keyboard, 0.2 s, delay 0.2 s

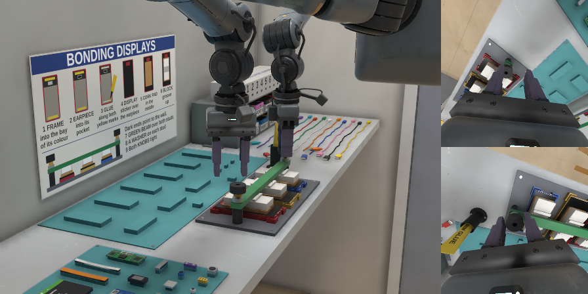R 165 397 1407, 0 100 0, 5 0 -100, 41. L 20 351 1097, -1 100 0, -100 -1 -8, 44. Base. Camera 476, 0 27 96, 100 0 0

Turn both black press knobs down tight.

L> d2 f5 w3 q1
